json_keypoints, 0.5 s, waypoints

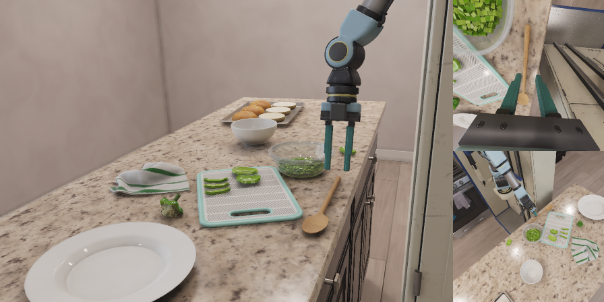R 530 -110 71, -1 26 -96, -100 1 1, 30. Camera 386 767 393, 41 -86 -31, -91 -41 -5
{"arm": {"points": [531.1, -141.3, 187.2, 555.3, -109.9, 71.2, 505.0, -109.6, 71.7]}}

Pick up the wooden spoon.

{"arm": {"points": [540.3, -122.4, 131.5, 564.2, -90.8, 15.4, 513.9, -90.9, 16.0]}}
